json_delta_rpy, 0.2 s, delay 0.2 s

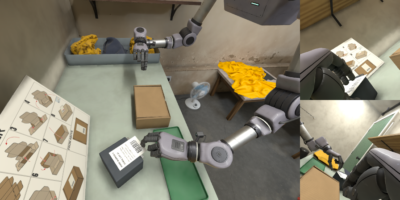R 464 -69 175, 11 61 -79, 14 78 62, 0, tips 15 42 124, 21 51 125, 5 49 124, -11 40 65, -27 37 59. L 533 318 88, 59 -32 -74, -65 35 -67, 34, tips 15 -22 124, 23 -71 125, 5 -71 125, -11 -40 66, -27 -38 60. Base. Camera 628 547 566, -23 -68 -70, -96 26 7

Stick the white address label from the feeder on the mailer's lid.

{"right": {"thumb": {"thumb_x": -1.2, "thumb_y": -5.5, "thumb_z": 1.8}, "index": {"index_x": 0.0, "index_y": 2.8, "index_z": 1.0}, "middle": {"middle_x": 0.0, "middle_y": 2.3, "middle_z": 0.7}, "ring": {"ring_x": 0.0, "ring_y": 0.0, "ring_z": -1.2}, "little": {"little_x": 0.0, "little_y": 0.0, "little_z": -1.8}}, "left": {"position": {"x": 11.9, "y": -7.0, "z": -0.5}}}
